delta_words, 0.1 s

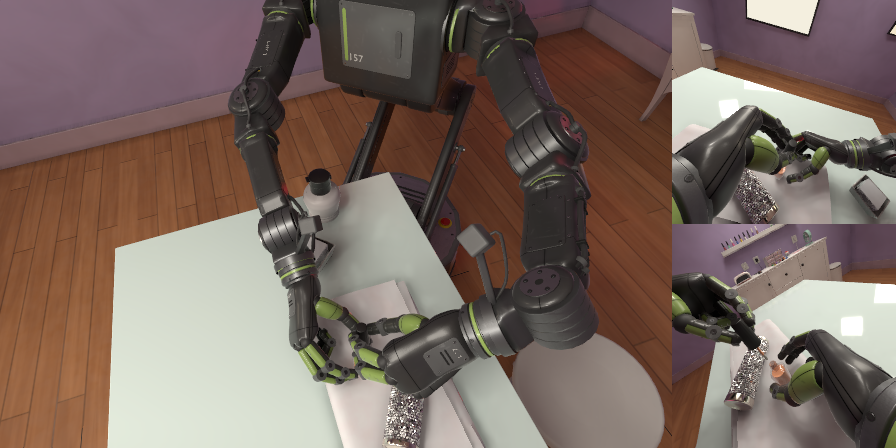R -15 599 234, 77 50 -40, -46 0 -89, 39, tips 15 21 124, 24 75 125, 6 76 125, -10 40 66, -21 39 60. L 2 505 220, -55 67 50, 67 1 74, 9, tips 14 -34 125, 24 -59 126, 5 -58 126, -10 -43 56, -22 -42 51. Camera 655, -6 78 63, 100 7 0

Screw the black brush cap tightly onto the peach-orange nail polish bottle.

R right 5 down 5 near 3 tipaway 0 open 2t500497500i500500500r500500500l500501500 L left 1 close 9t503479493i498511496m500510495r500500500l501501500
